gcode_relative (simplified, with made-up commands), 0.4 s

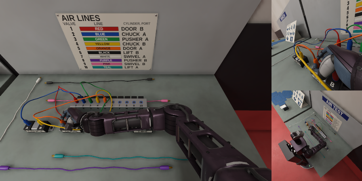R 362 303 49, -24 79 -57, 93 35 10, 3, tips 16 27 90, 15 47 93, 6 38 53, -8 37 47, -18 35 43. Base. Head 0 50. Camera 127 -1 535, 64 0 -77, 0 -100 0

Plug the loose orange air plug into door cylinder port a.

G91 G1 X0.2 Y-0.2 Z-3.1 A0.4 B-0.7 C-0.2 S0.0
